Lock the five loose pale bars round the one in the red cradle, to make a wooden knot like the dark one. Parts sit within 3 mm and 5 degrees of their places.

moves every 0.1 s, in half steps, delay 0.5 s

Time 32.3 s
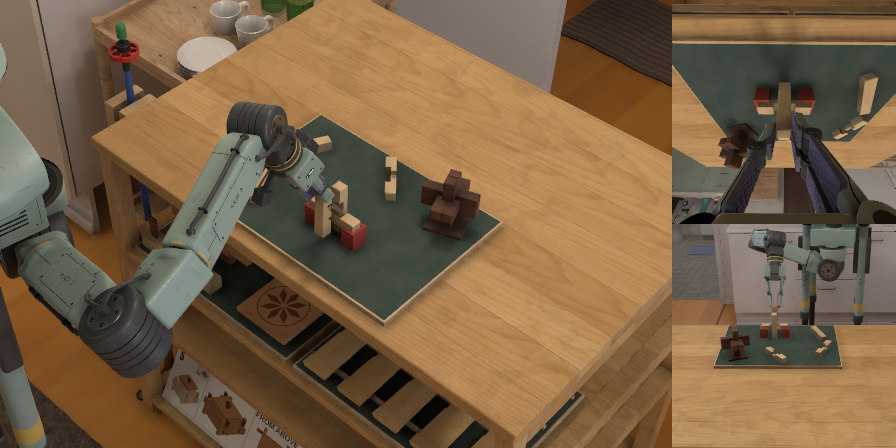C545 R501814586536585538427501568019e440783484

R500500500
R503502503501500498500
R505502504
R505504504501500498500
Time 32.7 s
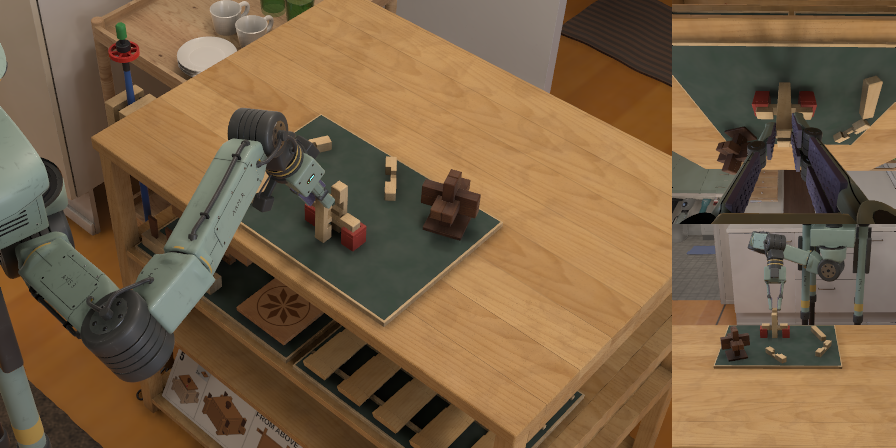C545 R502815586536585538427501568019e440784484

R505502504
R504502506
R504500506
R503502503
R502502501
R502504501
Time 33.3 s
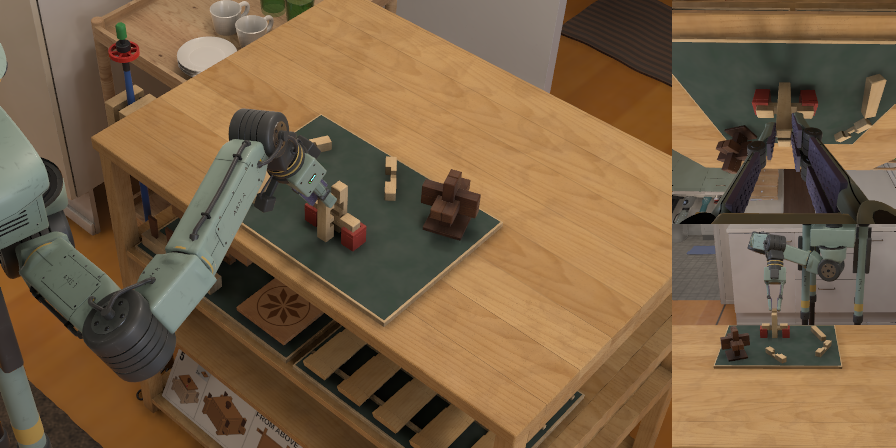C545 R503816586537584538427501568019e441784484

hold
R499504502
hold
hold
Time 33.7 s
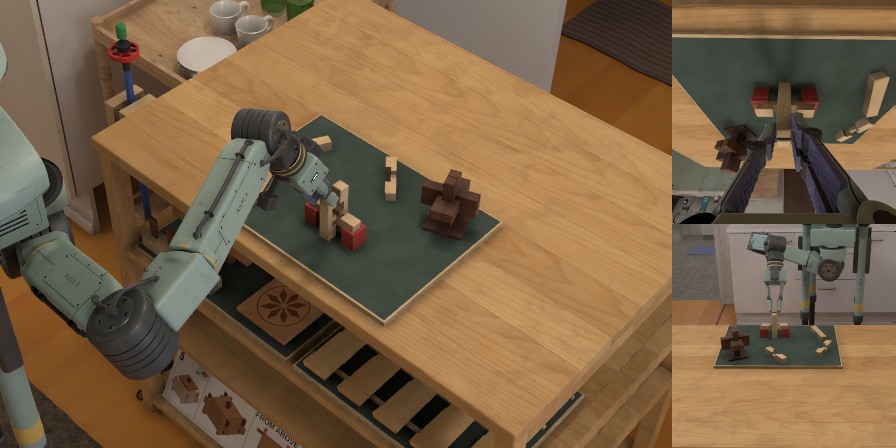C545 R503816587537585538427501568019e441784485

hold
hold
R502504501
R502502501
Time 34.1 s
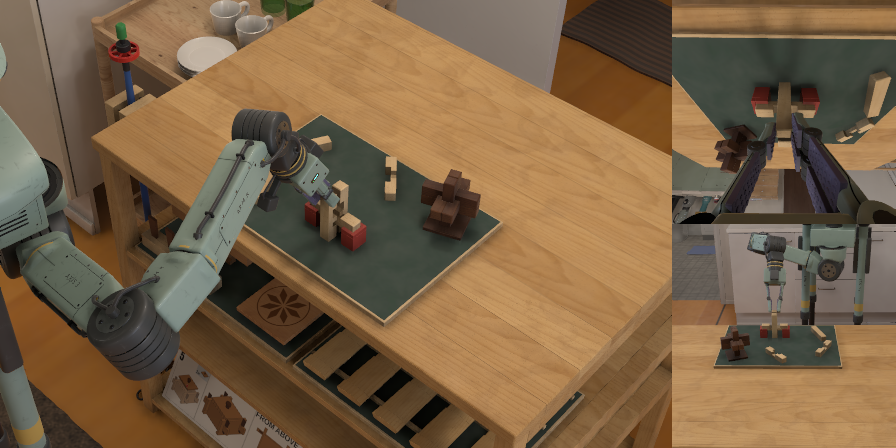C545 R503816587538584538427502568019e441784485

R501500503
hold
R501500503
R503498503
R506498506
R506500506
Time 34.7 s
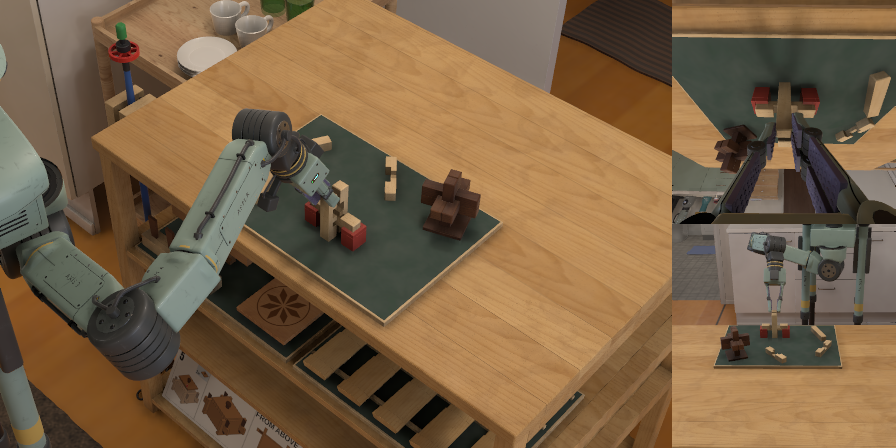C545 R504816587537585538427501568019e442784485

R504500506
R503500503
hold
hold
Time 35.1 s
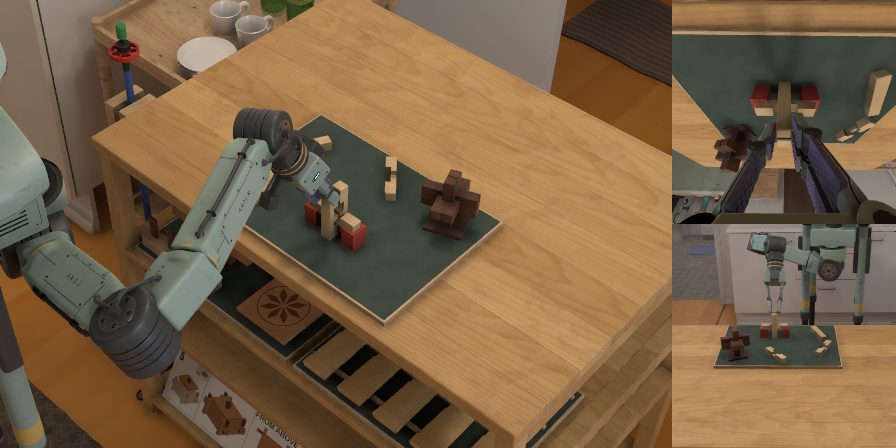C545 R505816589537585538427501568019e443784486

hold
hold
R500502500500502500515
hold
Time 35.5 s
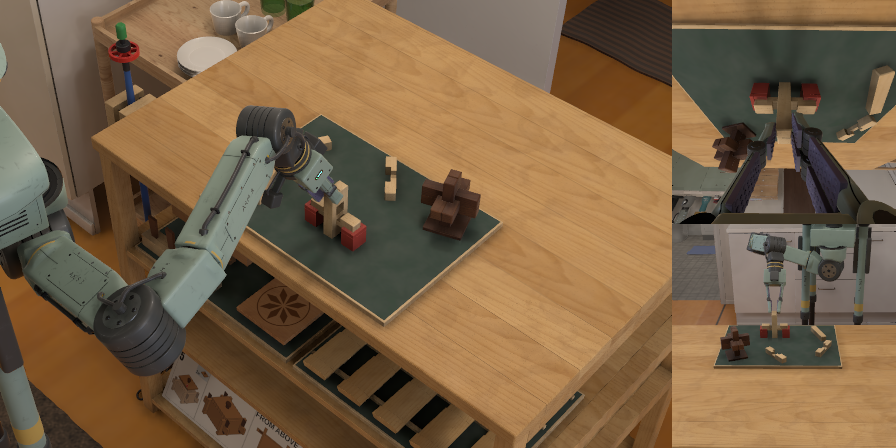C545 R505816589537584538427501568019e443784486

R500500500
hold
hold
hold
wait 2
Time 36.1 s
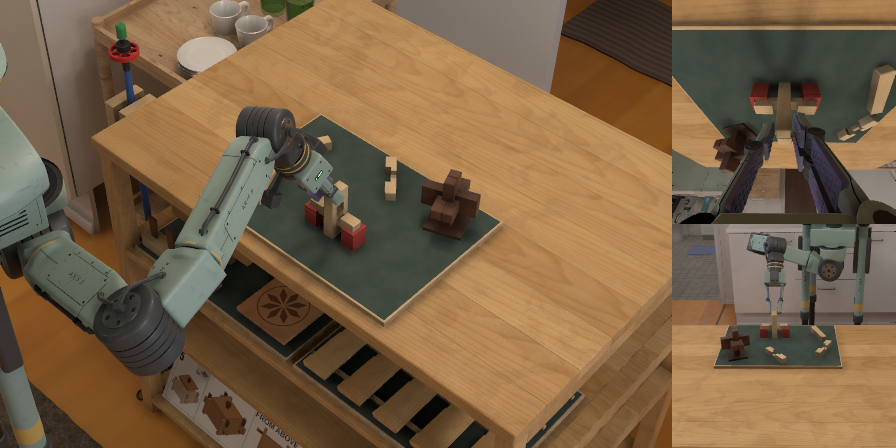C545 R505816589538584538427501569032e443784486

R495484496e492490498
R492468491500498500540e488482498
R495466496497488503540e502488507
R503476509492476506540
R514486523486460510540
R520492529482448511540
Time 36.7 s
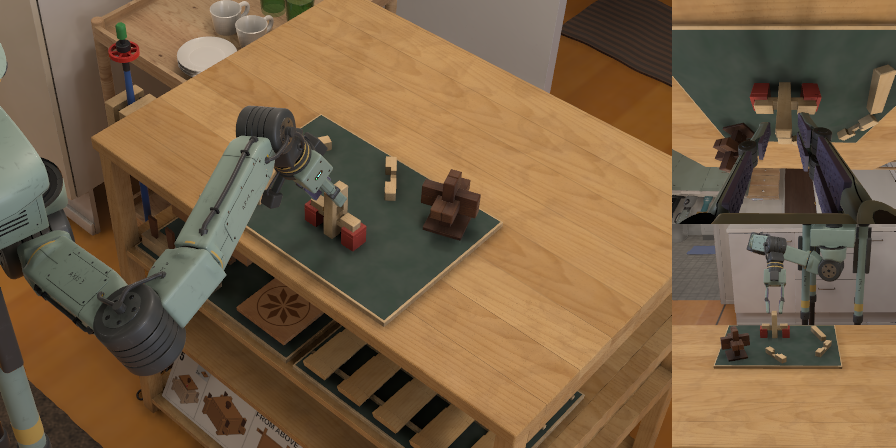C545 R505815589538584538427501569034e443783486

R523496533480444510540e566496569
R524496535477442507540e563486579
R526498536475442505540e559486584
R525502533476444503500e553492584
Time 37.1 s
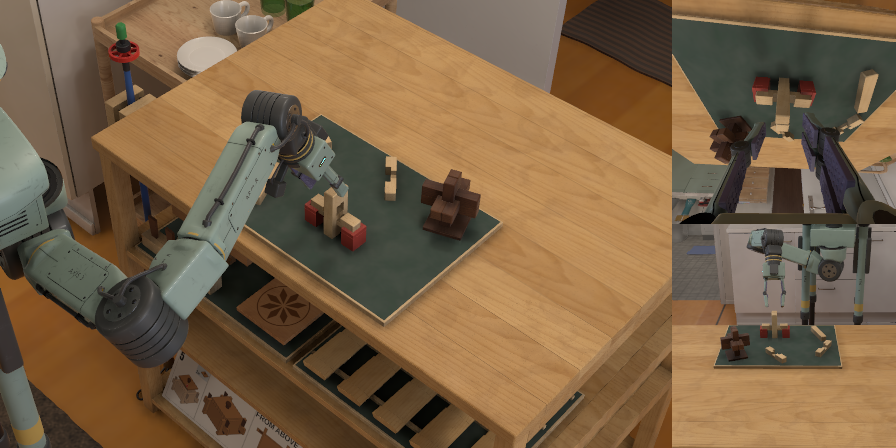C545 R505809590527588539416502554055e448782491

R526506531477442501500e546490586
R528506532476442497500e538486586
R528506532475442492500e530486583
R527506534476442490500e524488581
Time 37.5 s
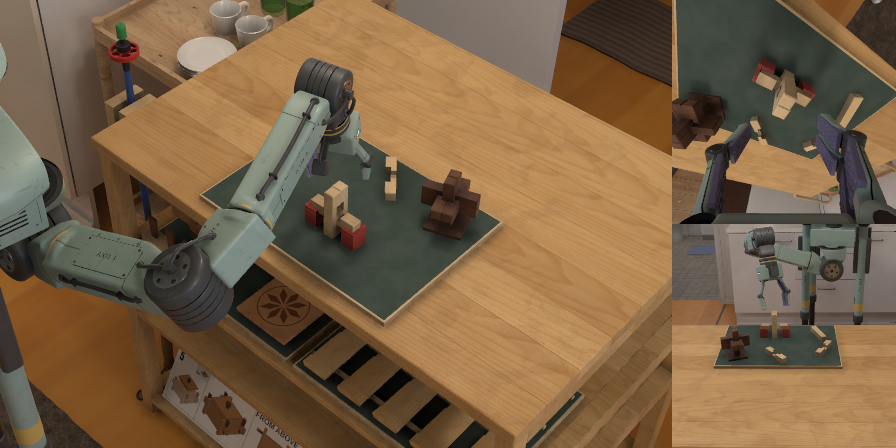C545 R511808598506595531401502514090e461781507

R528506532478442489500e520490576
R528506532479442487500e512490567
R530510533480442483500e509492557
R530516533483444482500e507496544
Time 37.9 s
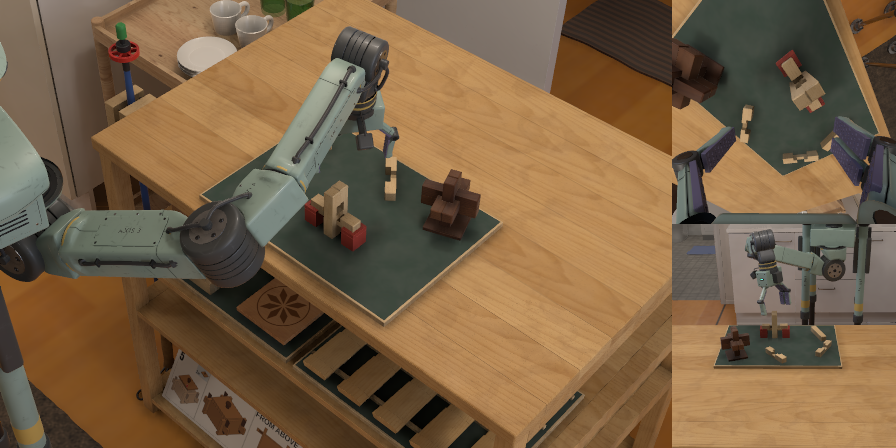C545 R517809605497599511407501465112e470778526

R531526533485442481500e505502531
R531534533486442479500e505508518
R529542534488444477500e506516506
R528548532493446477500e506520494
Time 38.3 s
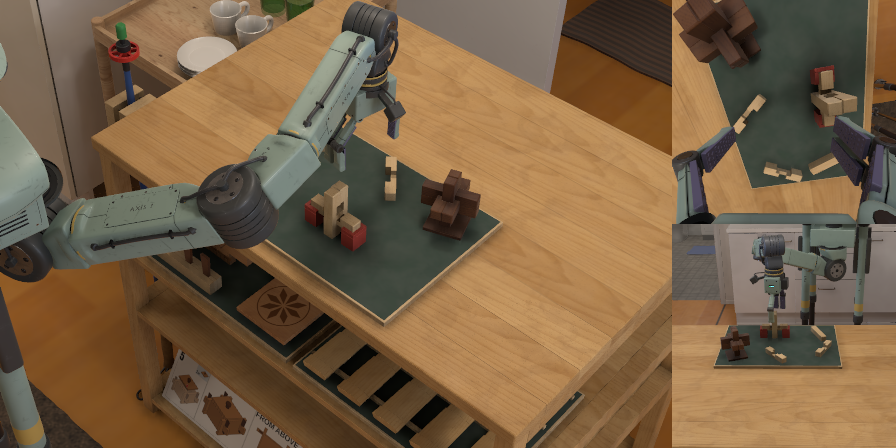C545 R522811612503600497427500432112e473777541

R525546527496452480500e504520487
R520536523497462482500
R512522514499476489500
R506514508500484494500
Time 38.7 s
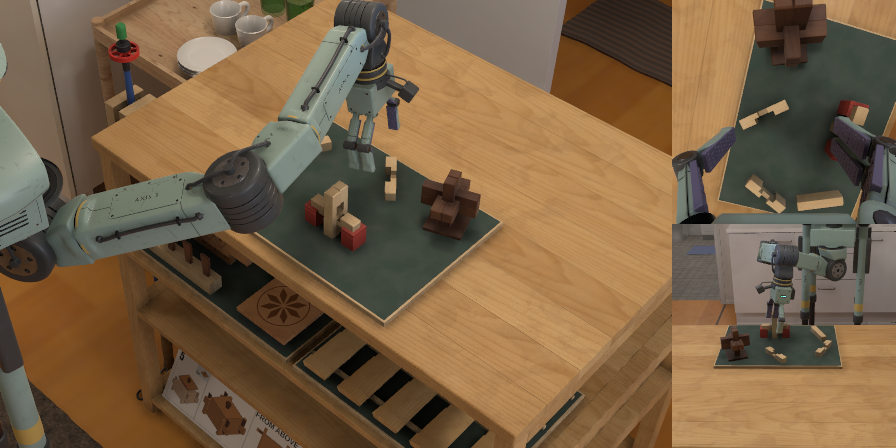C545 R529818619520598491462499407112e475778547

R503506503
R502502501501498498500
hold
hold
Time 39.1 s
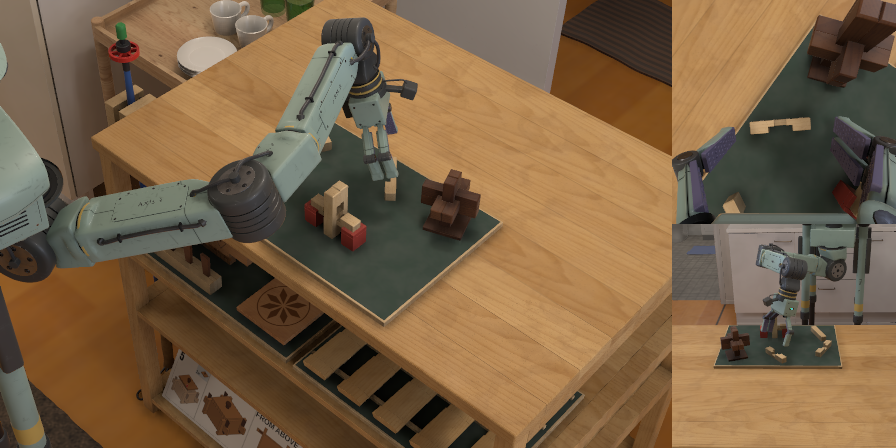C545 R533826624533594497492499400112e476782545

hold
R499514502502500501500
R499530502
R497544501500498500500
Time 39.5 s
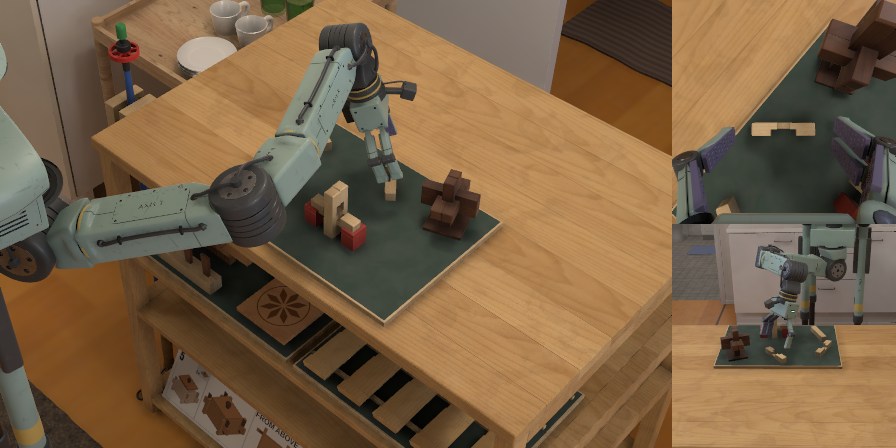C545 R533826624535594497494500400112e476782544

R497546501500498500500
R499538502e504516495
R500524500e501506496
R501512498
hold
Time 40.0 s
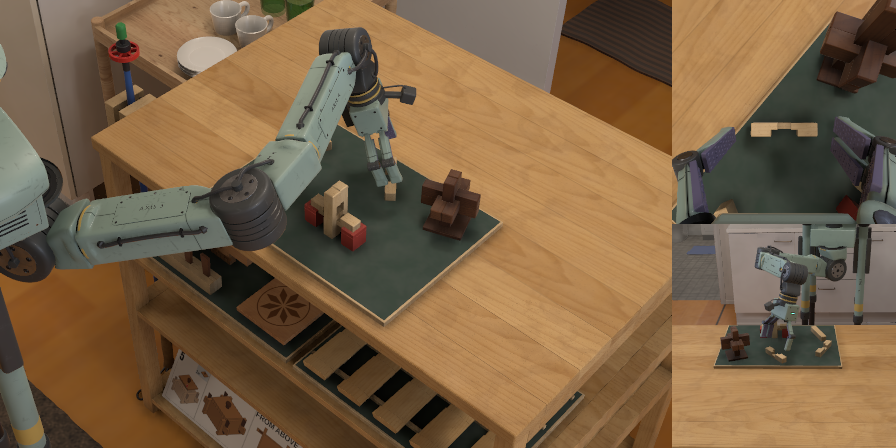C545 R533832625534594498494500400112e477786543

hold
R500498500500500500483
hold
hold
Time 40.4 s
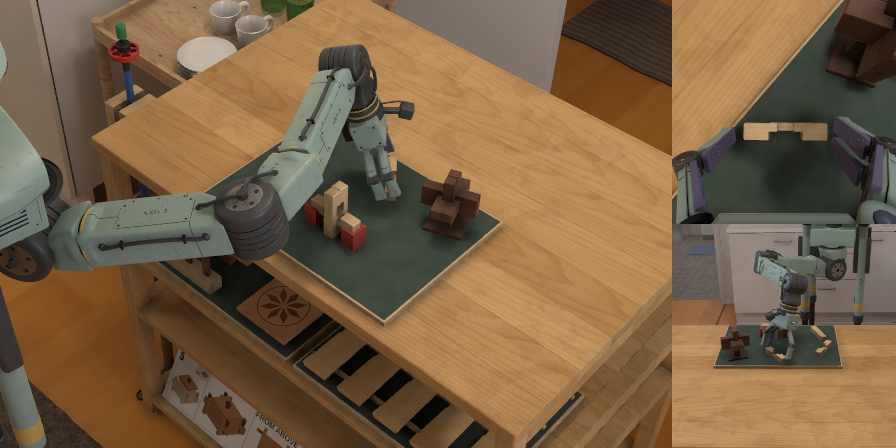C545 R533838625534594498495500400112e477788542

hold
hold
hold
R500500500500500500494
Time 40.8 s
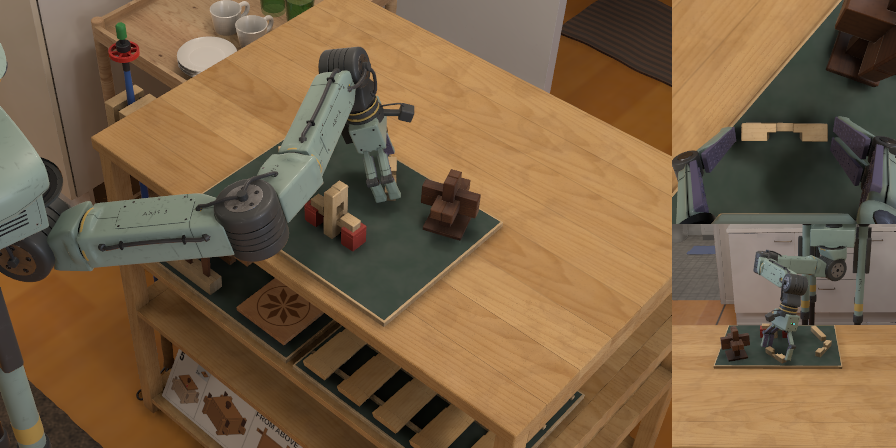C545 R533838625534594498495500400108e477788542

hold
hold
hold
hold
R498484499
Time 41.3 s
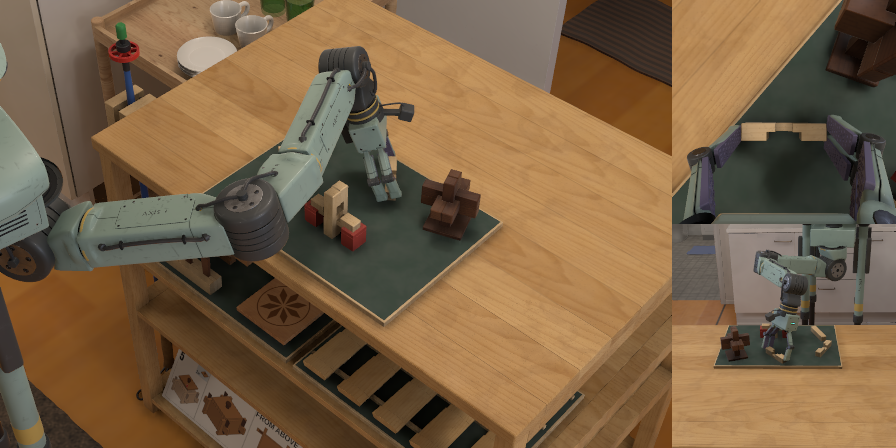C545 R533838625534594498495500400099e477788543

R497462495500502500500
R490432484500510500500
R480412471500518500500e483450488
R470404457500526500500e477440480
R461408444499534502500e474444475
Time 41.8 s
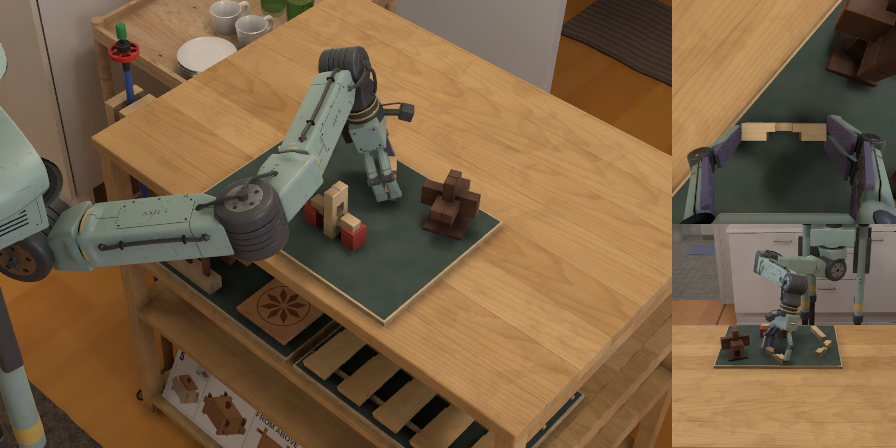C545 R533838625534594498495500400099e477787543

R450432427499544502500e472454462
R441458416499550502500e470464449
R441478416499550502500e473474447
R447490422499546504500e475480452
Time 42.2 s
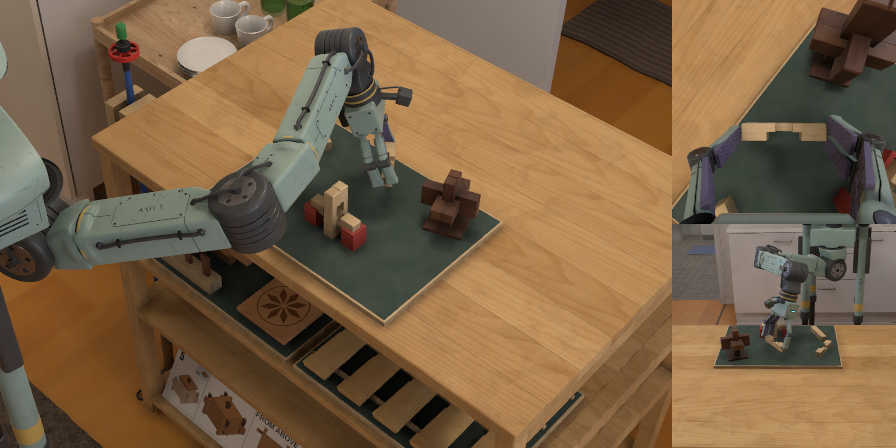C545 R530822620535594496485501401099e474778540

R457500438499538504500e479486462
R467506452499530502500
R481514473497518501500
R491518489
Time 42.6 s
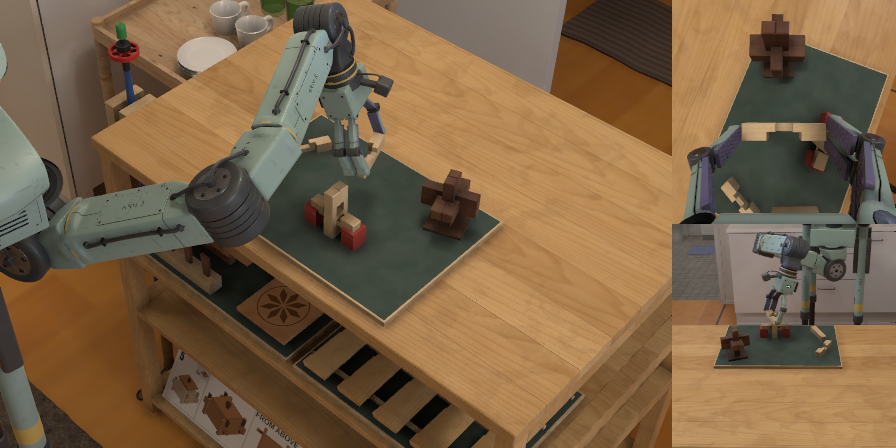C545 R519809604532594486455502411099e467770529

R497514497499502502500
R500508500
hold
hold
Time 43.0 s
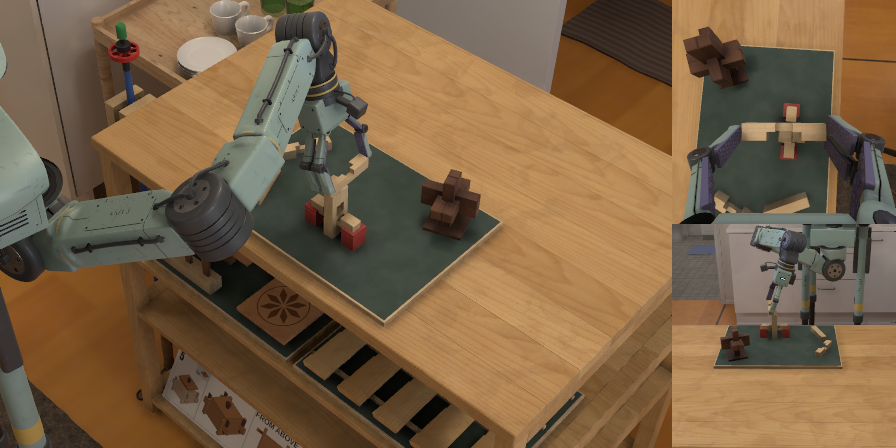C545 R510809592526594478433501426099e464768522

hold
hold
R502504501
R502508501
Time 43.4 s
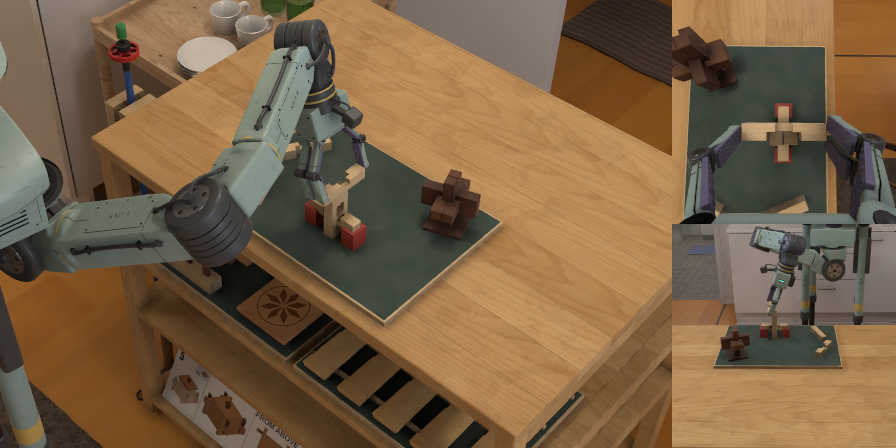C545 R510811592525594477432500426099e464769522

R500512500
R500512500
R500510500
R500510500
R500510500
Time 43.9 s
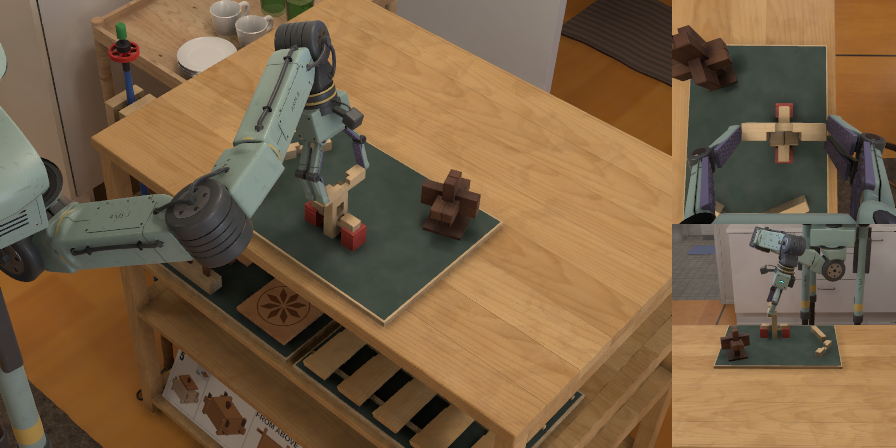C545 R510813592525594477432500426099e464770522

R500512500
R500512500
R500510500
R500510500
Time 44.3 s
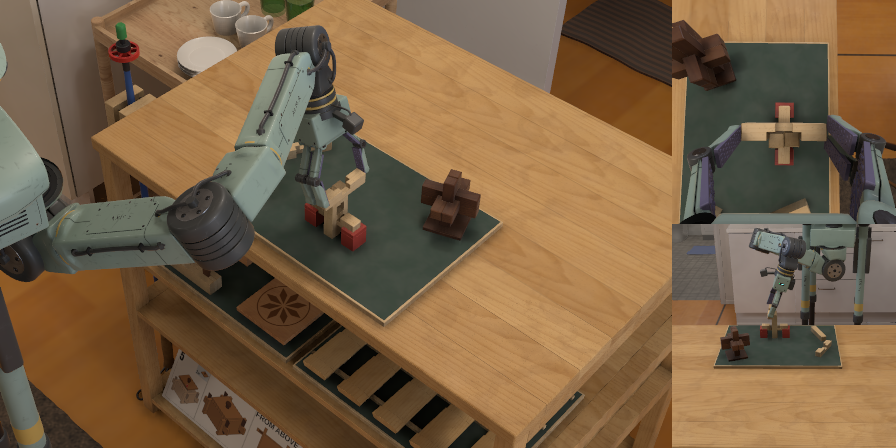C545 R510815592525594477432500426099e465771521

R500510500
R500510500
R500512500e498498499
R500512500
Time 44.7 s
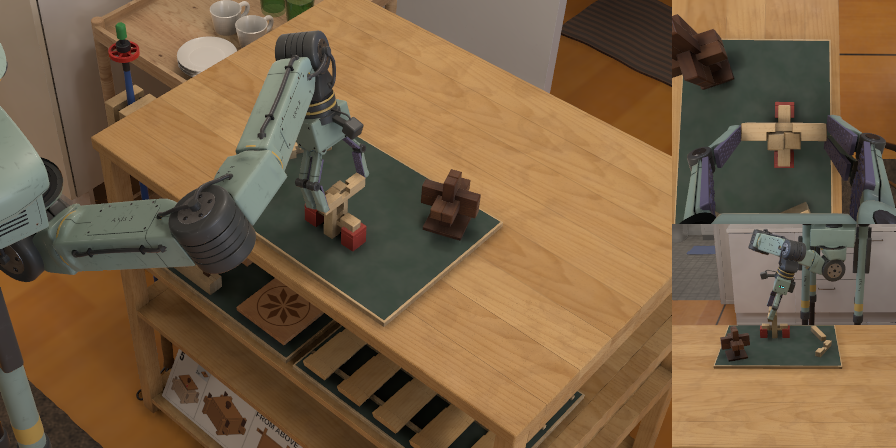C545 R510817592525594477432500426099e465772521

R500510500
R500510500
R500510500
R500510500
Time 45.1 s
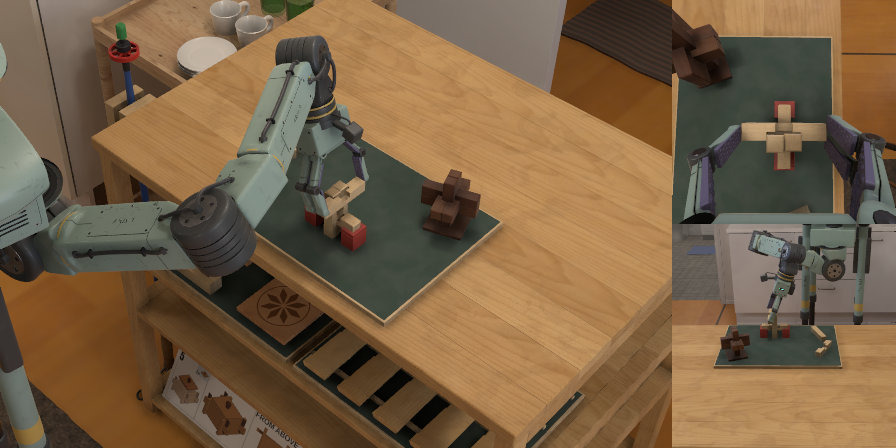C545 R510820592525594477432500426099e466773521

R500510500
R499510502
R499508502
R497508503
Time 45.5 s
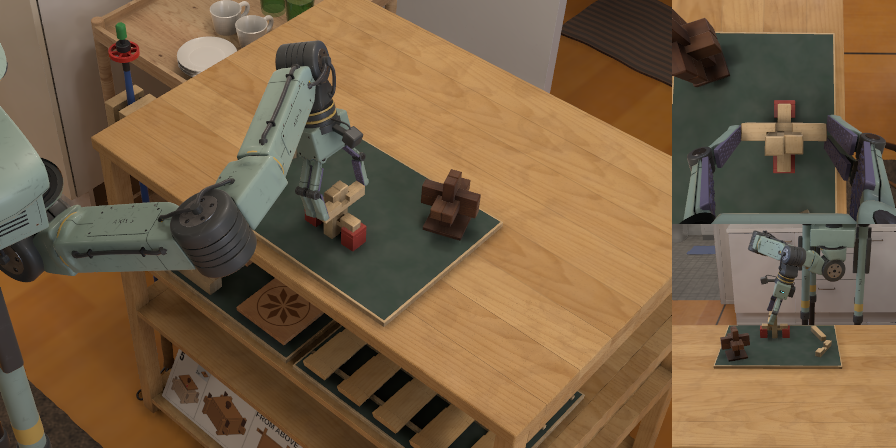C545 R510822592525594477432500426099e466774521

R497510503
R497510501
R500510500
R500512500
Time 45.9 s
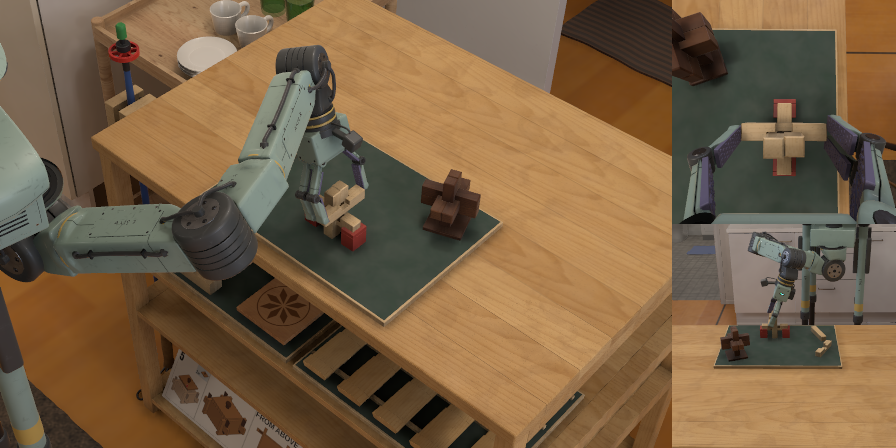C545 R510824592525594477432500427099e466775521

R500510500
R502506501
R503504499
hold
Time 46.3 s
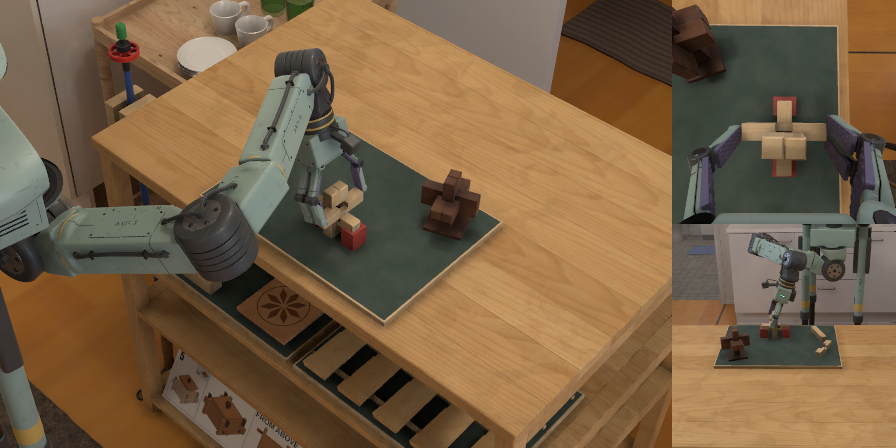C545 R510826592525594477432500426099e467776520

hold
R500502500
hold
hold
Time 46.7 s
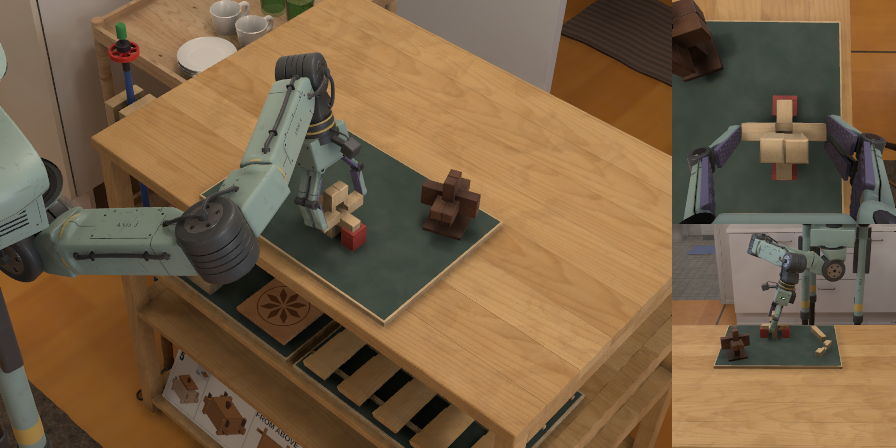C545 R510827592525594477432500426099e467776520

hold
R500500500501500498512
hold
hold
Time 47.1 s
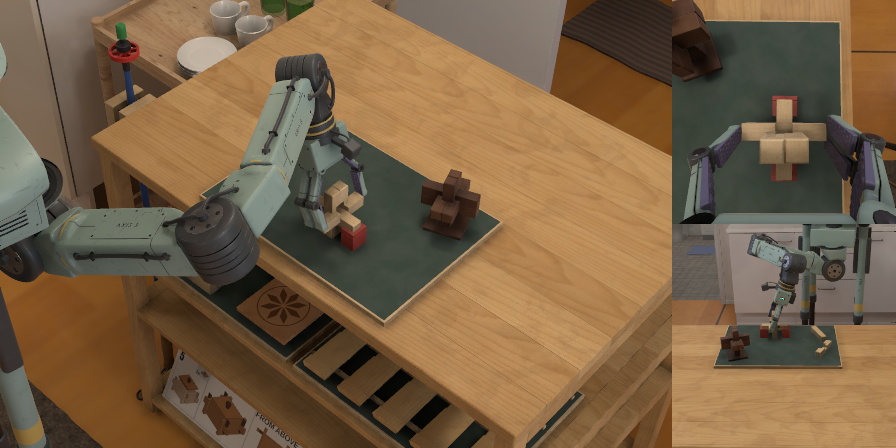C545 R510828592525594477432500426099e467777520

hold
hold
hold
hold
hold
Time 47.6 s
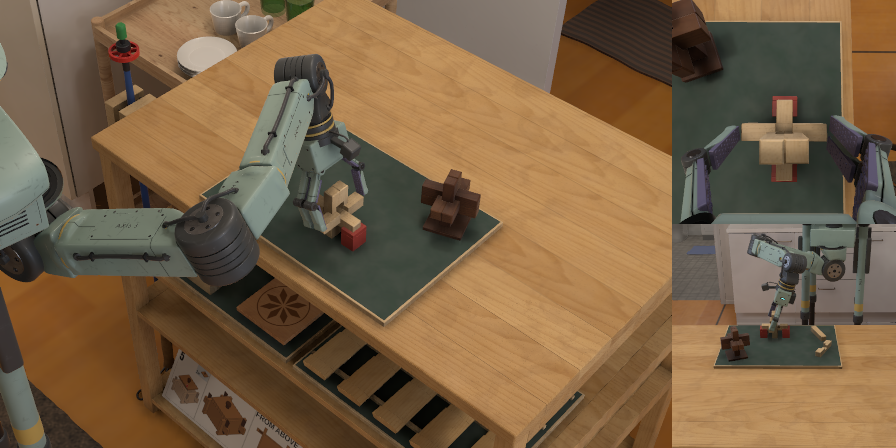C545 R510828592526594478432501426111e467777520

R500482500
R500464500e492478504
R498446506500502500500
R495442517500504500500
R488464544498510499500
R481494572498518499500e519484573
R477514591498524499500e523490591
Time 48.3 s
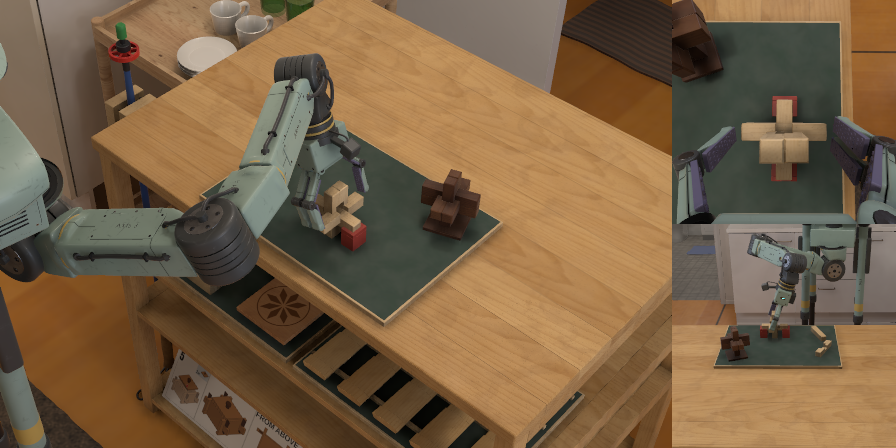C545 R510824592526594478432501426111e466775520

R472522602499526497500e524500602
R470524606499526497500e522508610
R470526608498526499500e515512616
R470524606498526499500e508516614
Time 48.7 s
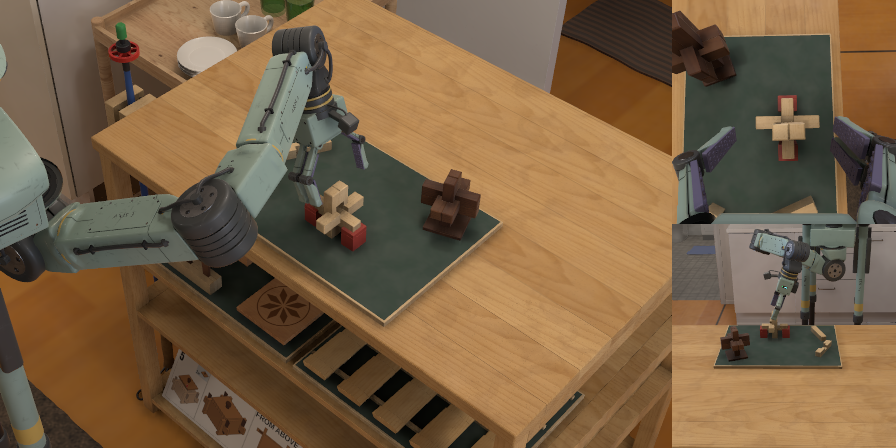C545 R508816599524594476428501430111e468770530

R473522598501524498500e501518603
R475520584501520498500e497518589
R480518569500516500500e493516573
R488512544500512500500
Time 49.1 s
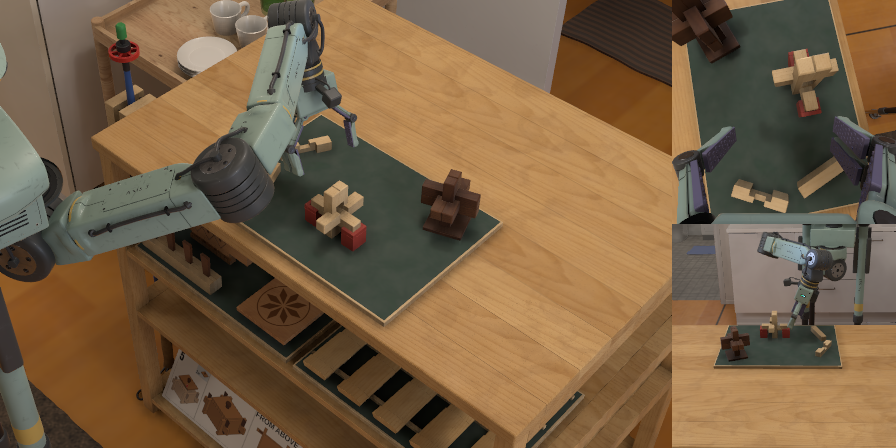C545 R502821621520593470416500446111e472771554

R494504525
R496502511501502498500
hold
hold
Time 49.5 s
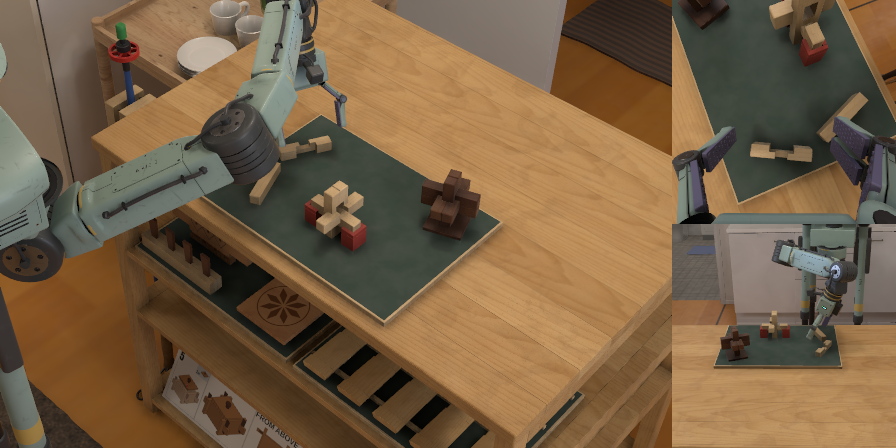C545 R496826642514593465407500463111e472775575

hold
hold
R499514502502500501500
R499530502
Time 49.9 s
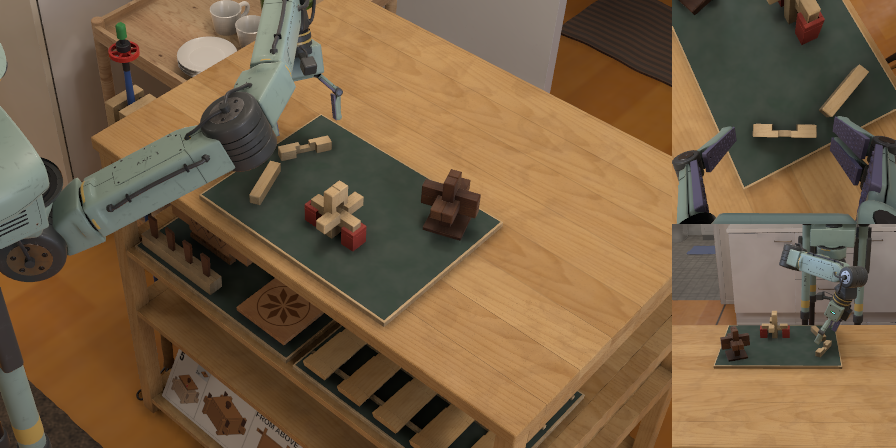C545 R495827646513593465406500466111e471776579

R499542502
R499546502
R497538501
R498524499
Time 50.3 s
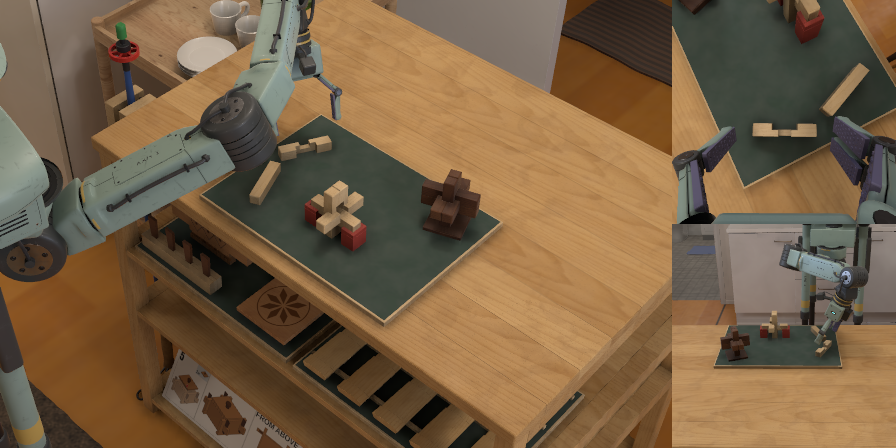C545 R495828646513593466406500466111e471776578

R500512500
hold
hold
R500500500500502500483
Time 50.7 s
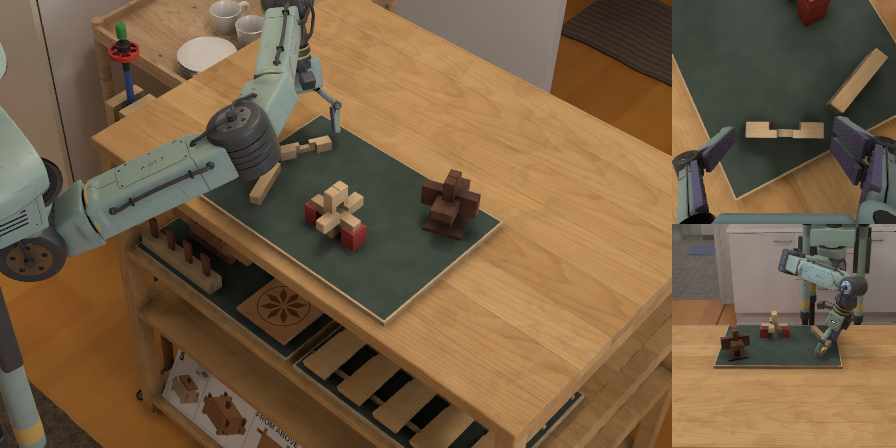C545 R494837646513593466406500466111e473781578

Re498494499
hold
hold
hold
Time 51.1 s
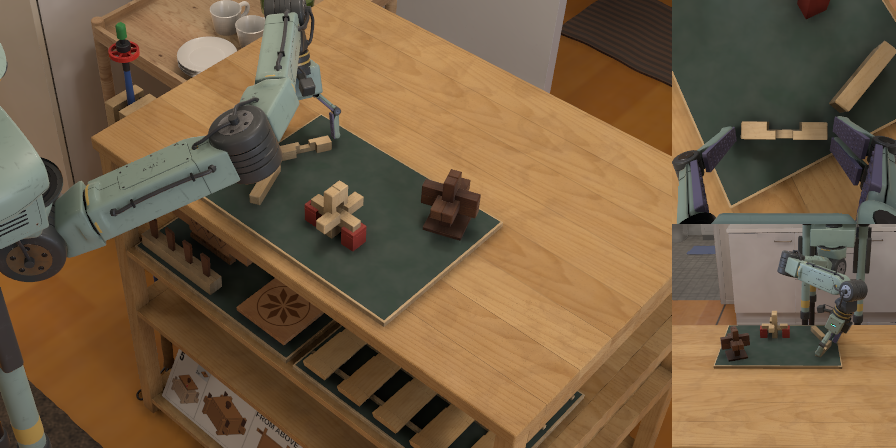C545 R494838646513593466406500466111e473782578

hold
hold
R500500500500500500494
hold
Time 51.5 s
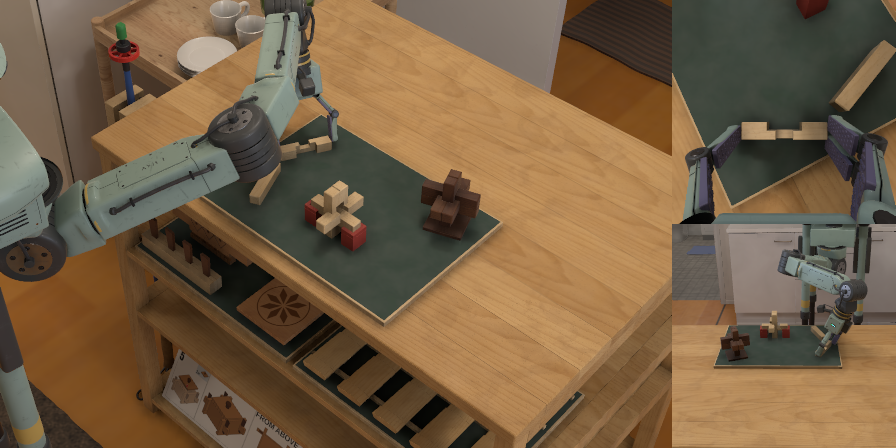C545 R494838646513593465406500466099e473781578

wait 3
R502482494500498500500
R505464485500496500500
R510448457500488500500
R517442428499480502500e499460424
R521442408499476502500e496458402
R521446400499474502500e492464394
R524448392499472502500e485468388
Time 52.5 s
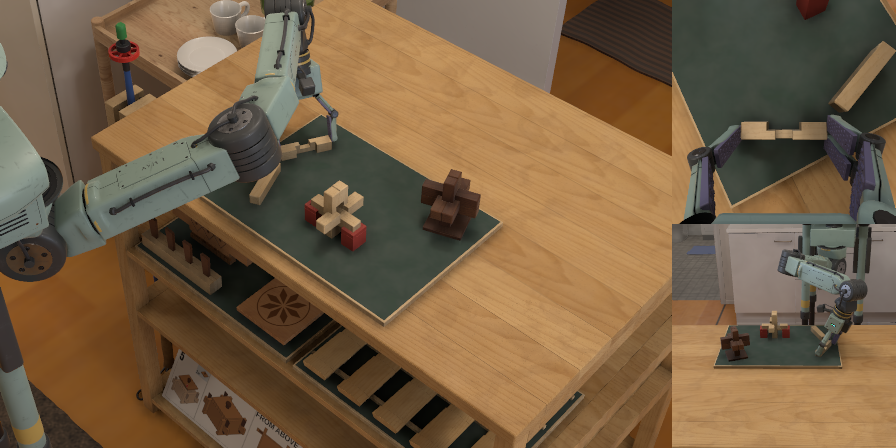C545 R495836646513593466406501465099e473779576

R524450392499472502500e480474391
R523454400498472499500e476482398
R522456404498474499500e473486405
R517468421497480501500e476494425
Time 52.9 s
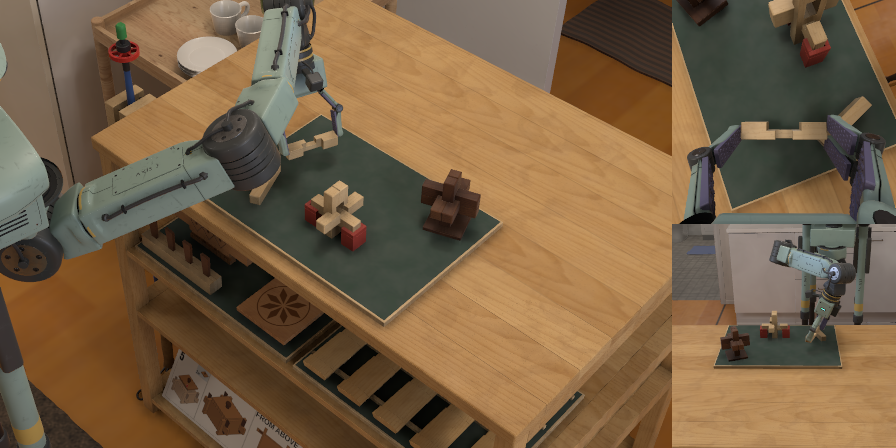C545 R498824630518593469413501451099e472771557

R512482443499486502500e482500446
R508500467500492500500
R505512485500496500500
R501512496
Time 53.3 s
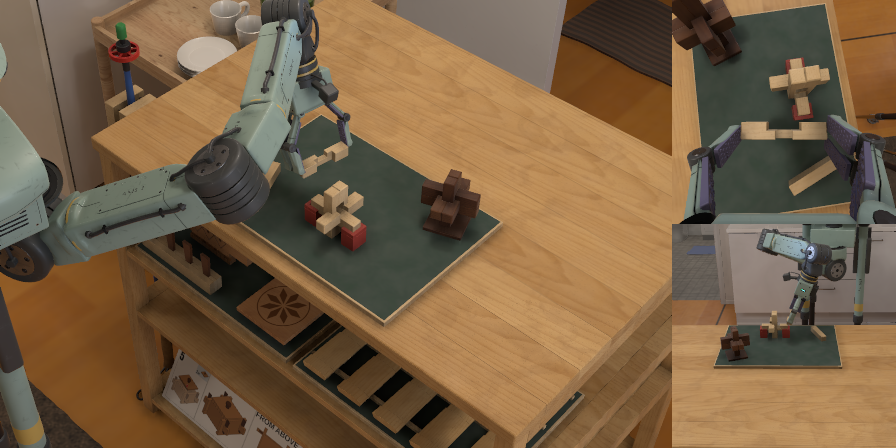C545 R503813607525593473425501434099e467767533

hold
R500502500
hold
hold
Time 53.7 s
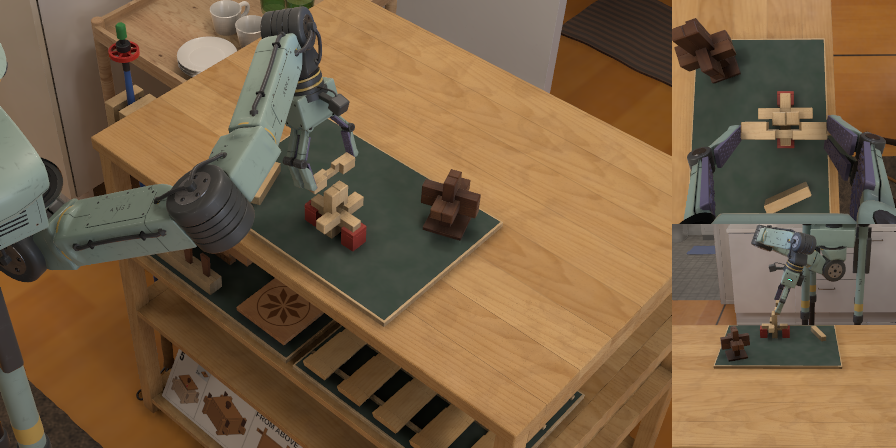C545 R506811596527593476432501427099e465768525

hold
hold
R499504502498500499500
R497508501
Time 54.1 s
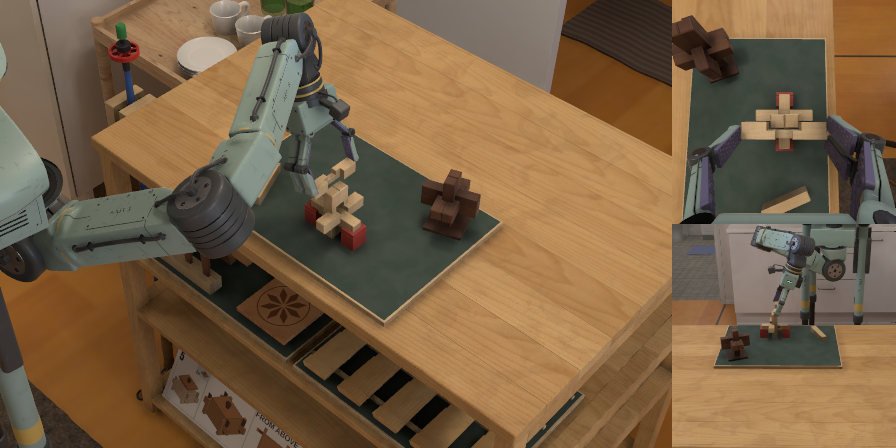C545 R506812596527593476432500427099e465768525

R498510499
R500512500
R500512500
R500512500
R500510500
R500510500
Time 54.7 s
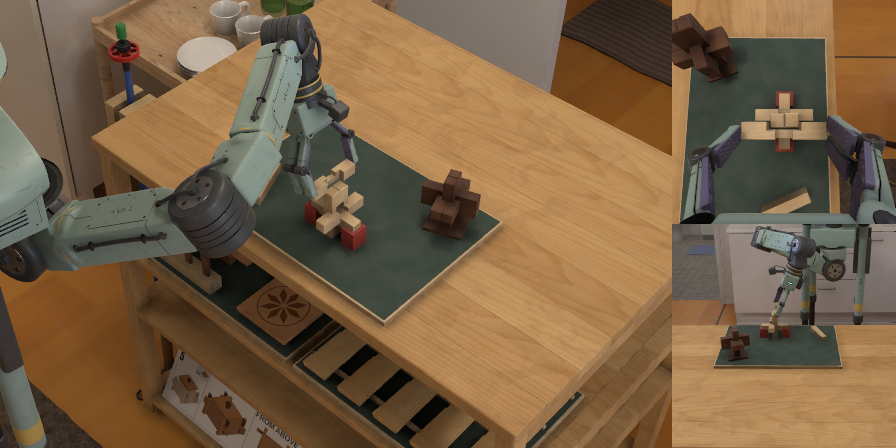C545 R506813596527593475432500427099e465768525

R500510500
R500510500
R500510500
R500510500
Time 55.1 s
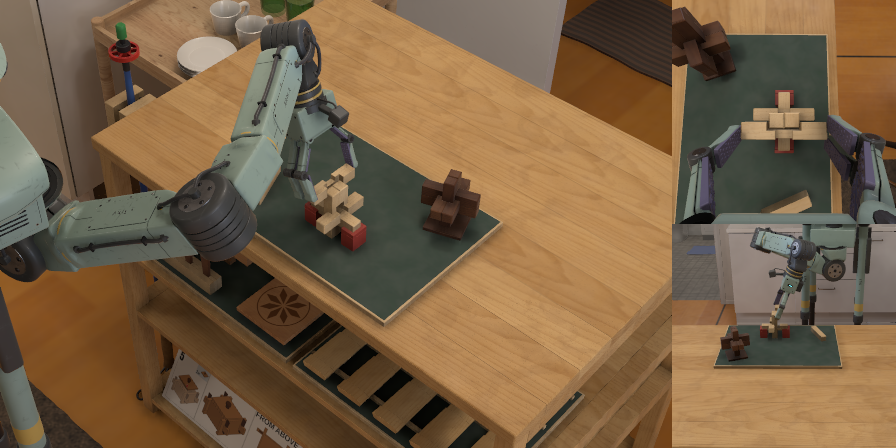C545 R506816596527593475432500427099e466770525

R500510500
R500512500
R500512500e499498497
R500510500
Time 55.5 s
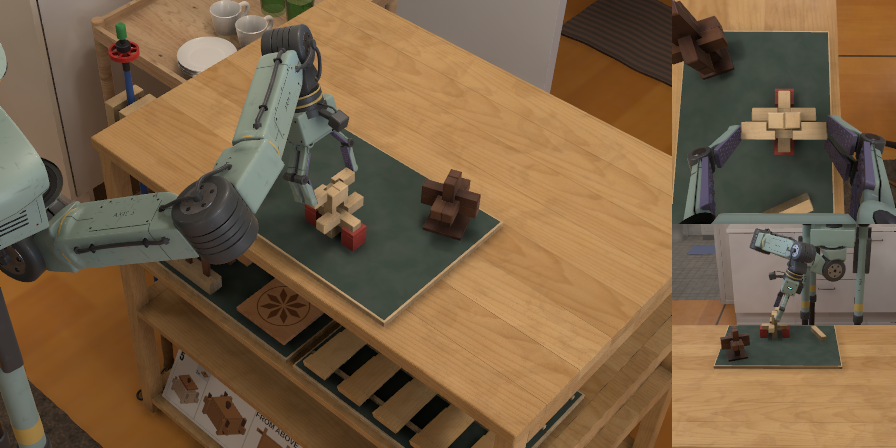C545 R506818596527593475432500427099e466771525

R500510500
R500510500
R500512500
R500510500
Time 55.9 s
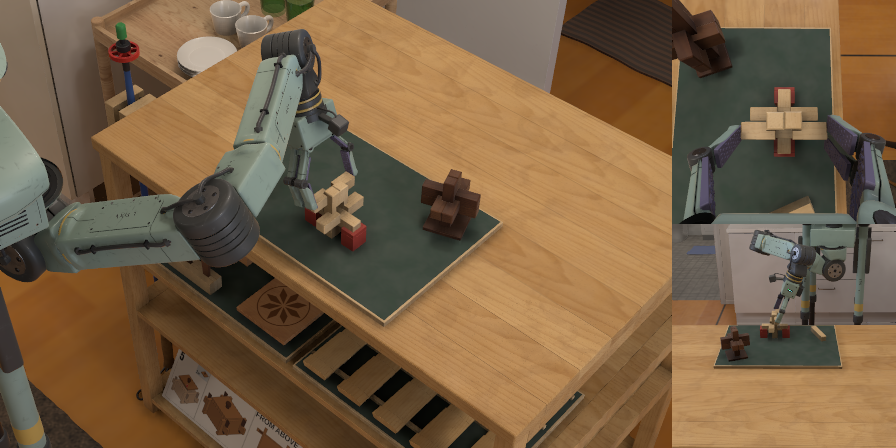C545 R506821596527593475432500427099e466771524

R501510498
R501508498
R503508499
R503508499
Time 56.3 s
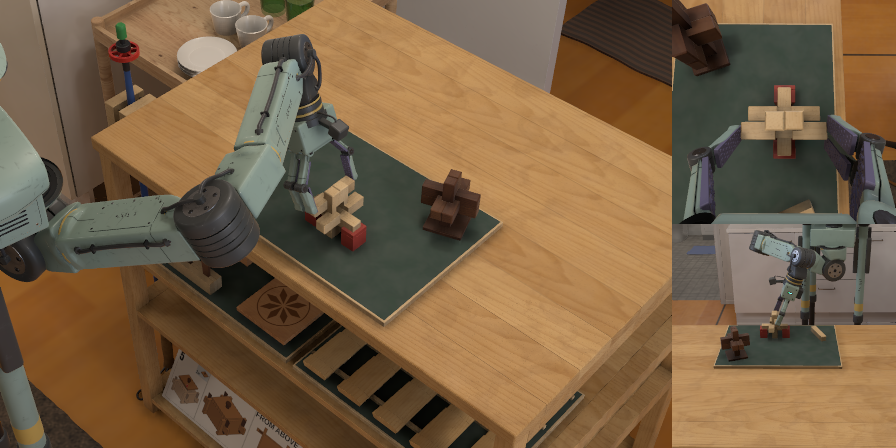C545 R506823596527593475432500427099e467772524

R501510498
R500512500
R500512500
R500510500
